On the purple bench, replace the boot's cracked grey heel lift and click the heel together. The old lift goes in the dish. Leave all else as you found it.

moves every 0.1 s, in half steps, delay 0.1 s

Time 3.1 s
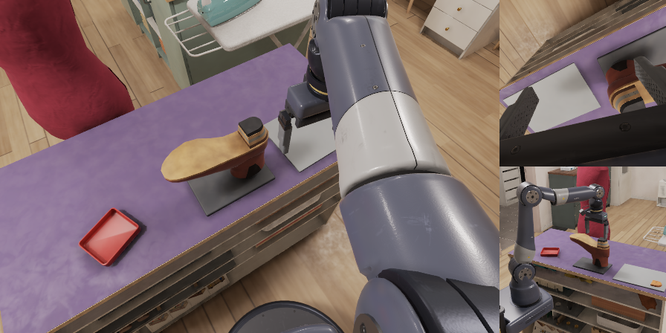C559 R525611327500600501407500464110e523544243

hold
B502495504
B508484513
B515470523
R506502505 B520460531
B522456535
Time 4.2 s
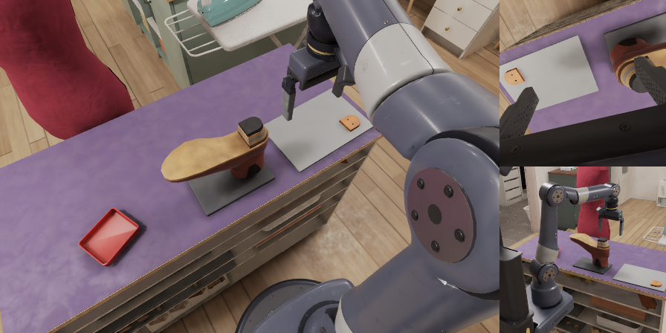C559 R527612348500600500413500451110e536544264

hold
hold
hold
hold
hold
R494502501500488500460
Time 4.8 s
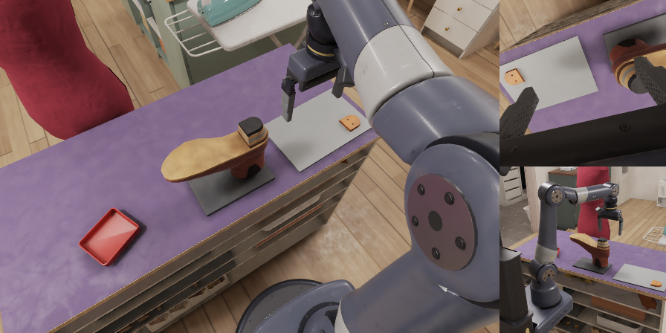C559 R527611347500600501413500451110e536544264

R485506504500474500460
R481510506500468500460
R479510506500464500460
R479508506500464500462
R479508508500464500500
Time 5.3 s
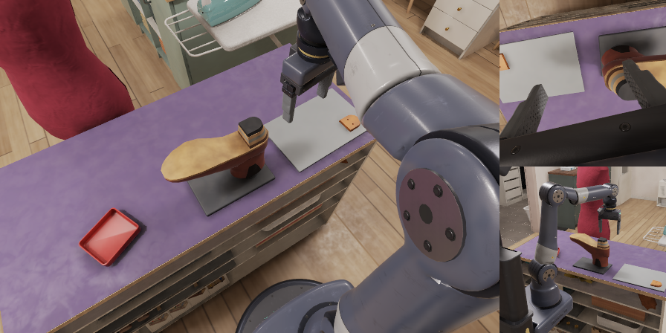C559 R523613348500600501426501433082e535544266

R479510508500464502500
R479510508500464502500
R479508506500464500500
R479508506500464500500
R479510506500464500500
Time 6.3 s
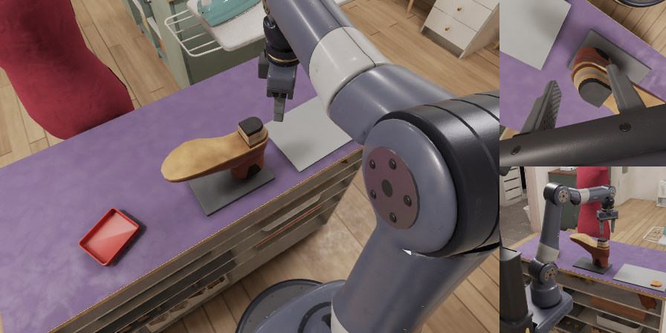C559 R511618353500600500486500401053e531546272

R479508506500464500500
R479508506500466500500
R479510508500466500500
R479510508500464500500
R479508506500464500500
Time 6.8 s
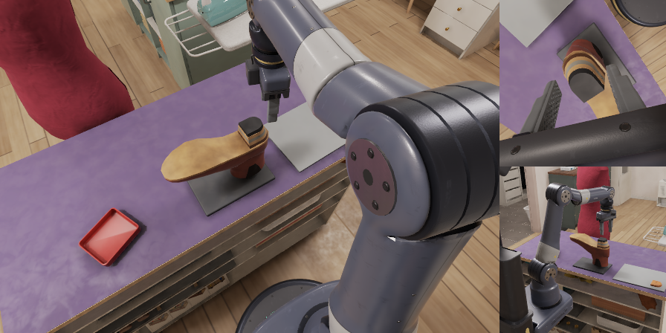C559 R506621355500600500519499402053e529548276

R481508506500464502500
R481508506502466502500
R483508504502470500500
R492504501500484500500
hold
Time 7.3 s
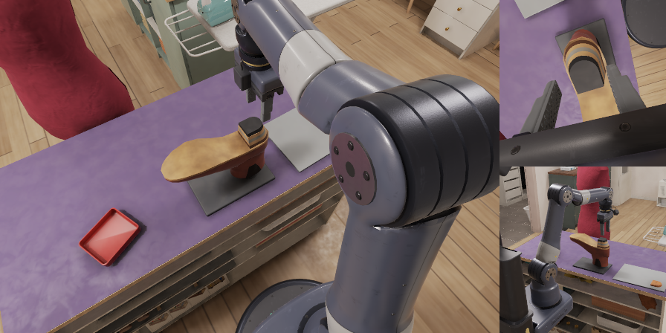C559 R500624357500600500549500413053e527549278

R502498500500500500500
hold
R500500498
R495510493
R489522491
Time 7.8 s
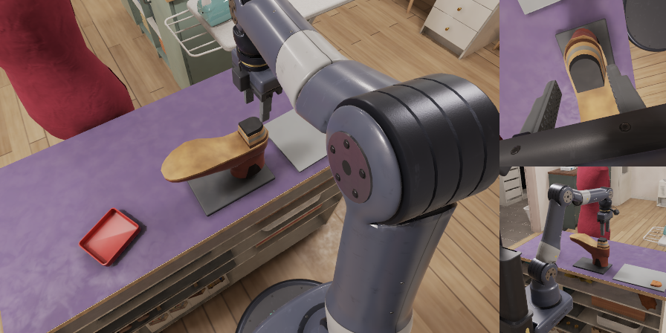C559 R500624357500600500551500414053e526549279

R485538488500498500500
R487546489
R493538493
R498526498
hold
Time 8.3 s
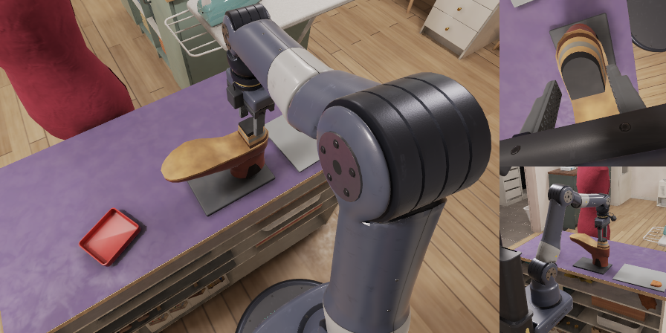C559 R496634355501600500552500415053e525550280

R502502498
R502500498500500500477
hold
hold
hold
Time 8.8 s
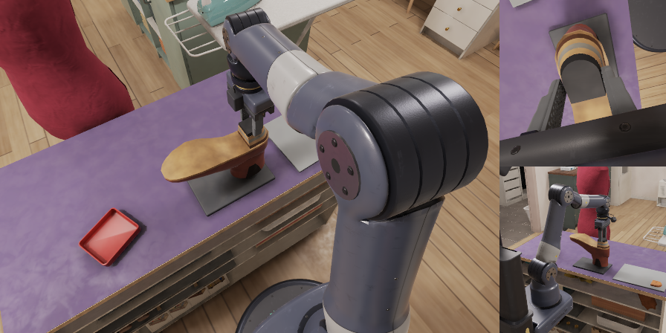C559 R496635355500600500552500415042e524550280

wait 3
R502498498
hold
hold
R502490498
R502486498
hold
R502496498
hold
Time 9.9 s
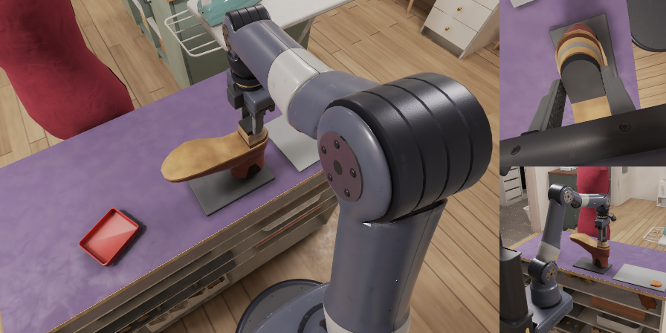C559 R497634354501600500552500415042e525550280

hold
R500502500
R500506500500500502518
hold
R502502498500500500500
hold
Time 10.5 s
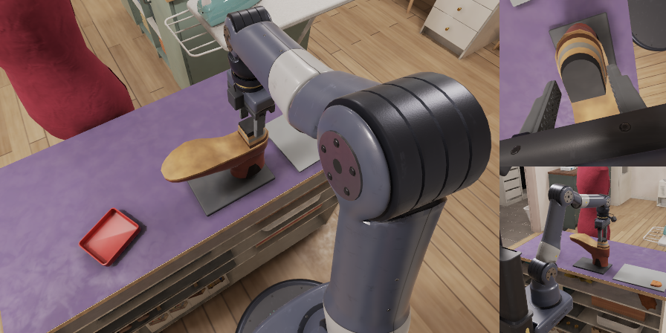C559 R497634355500600500552500415059e525550280

hold
hold
R502510498
R502520498
R502524498
R500520500
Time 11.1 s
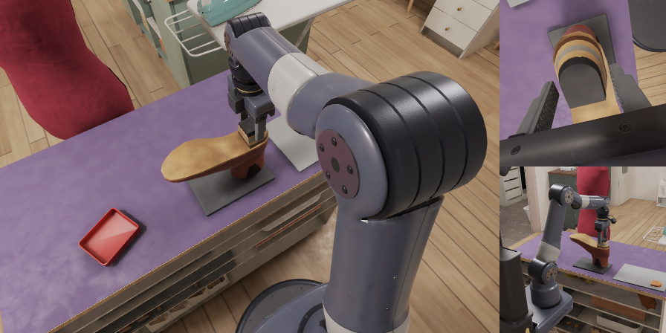C559 R497638354500600500552500415060e525550280

R500510500
hold
hold
R502498498500500500479
hold
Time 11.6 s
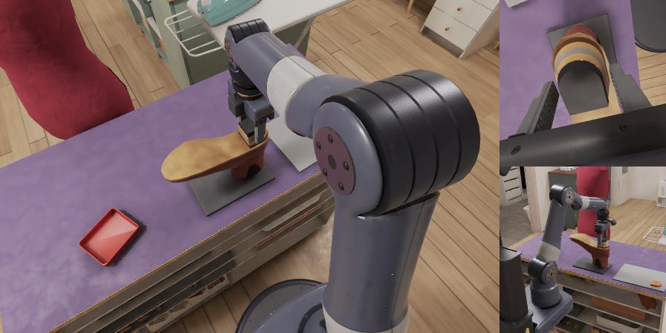C559 R497640355500600500552500415058e524551281

hold
hold
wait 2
R502486498
R502472498
R502462498
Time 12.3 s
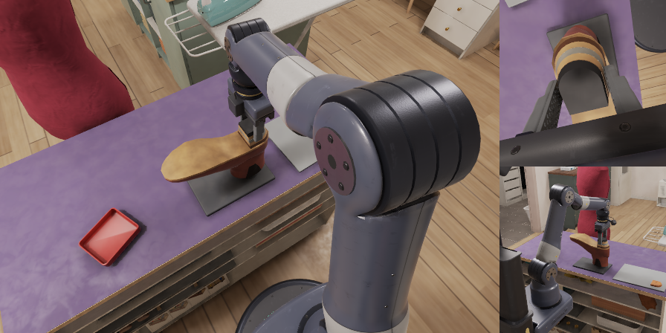C559 R497639355500600499552499415049e524551281

R498458496
R479456488500498500500
R456456475500494500500
R432460460500492500500
R413464452500490500500
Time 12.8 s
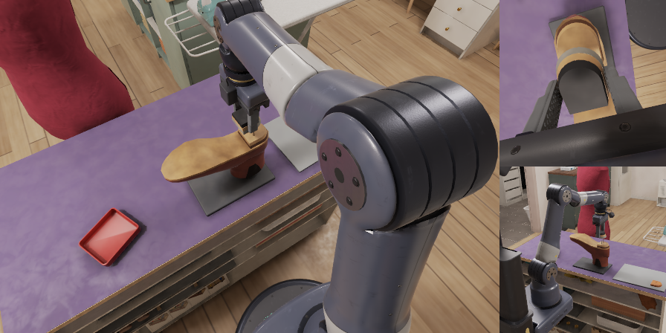C559 R492628352500600500554499416049e524549277

R403472447500490500500
R405480445500490502500
R404486443500490502500
R403490445500490502500
R403496445500490500500
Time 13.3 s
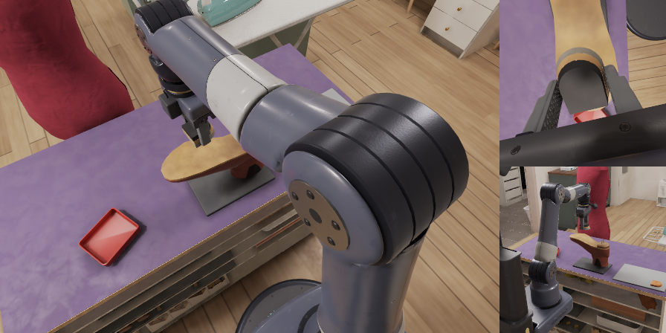C559 R466621338500600500561500421049e517549272

R405504445500490500500
R405512447500490502500
R405520447500490502500
R409528448500490502500
R409538448500490502500
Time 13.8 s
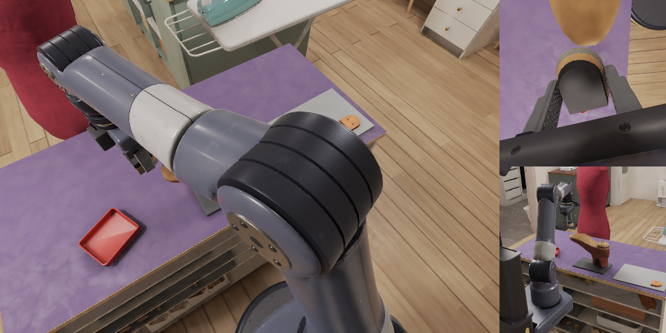C559 R440623324501600500569500427049e504553271

R415550450500490500500
R422562455500490500500
R434572462500490502500
R441584465498490502500
R455592473500490502500
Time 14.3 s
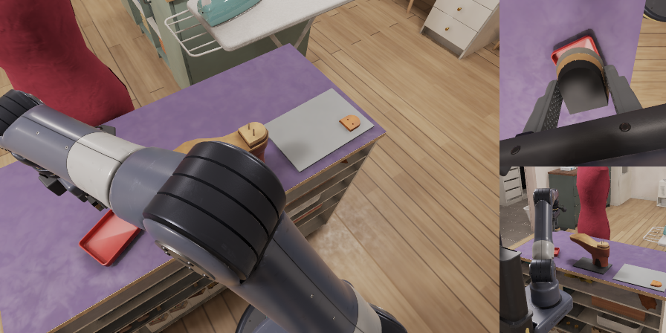C559 R417639311501600500575500434049e488561272

R466598478500490502500
R478602483500490502500
R487598491500490502500
R494576495500492500500
R500548498500496500500
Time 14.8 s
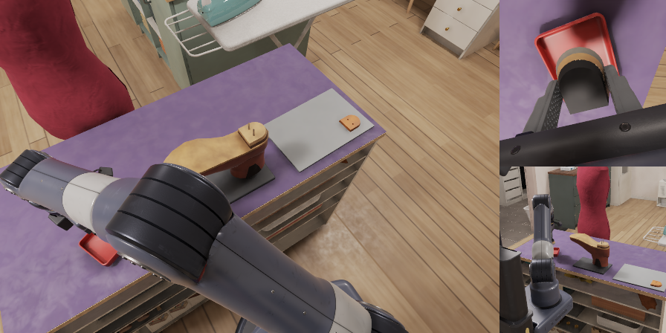C559 R407666306500600500581500442049e477572273

R502522500
hold
hold
hold
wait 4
R497508494500498500500
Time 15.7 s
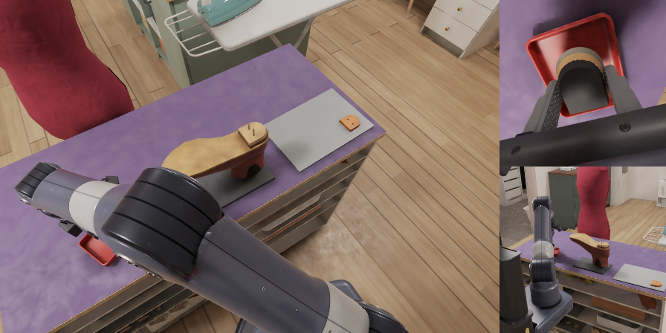C559 R407672306500600500582499443049e474575274

R491522487500496500500
R493538489
R498544496
R502534498
R502518498
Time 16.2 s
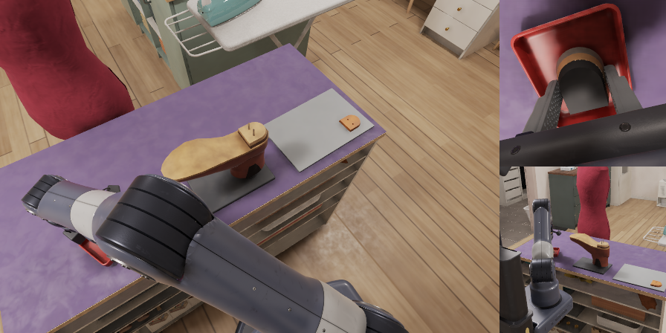C559 R405681304501600500583499445049e471579274

hold
R502500500
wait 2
R502500500502500500515
R502500500500500500508
hold
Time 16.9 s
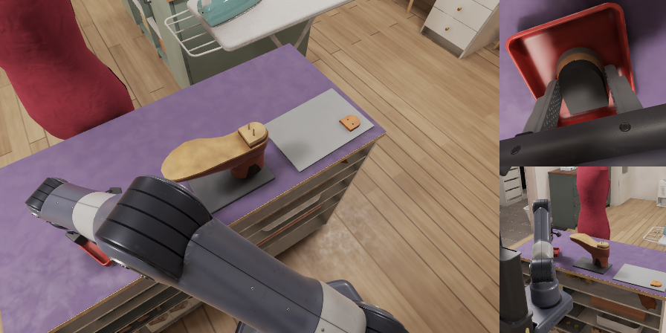C559 R405683304500600500583500445054e470580275

R504498500
hold
R502488498
R502480498502500500478
R502482498
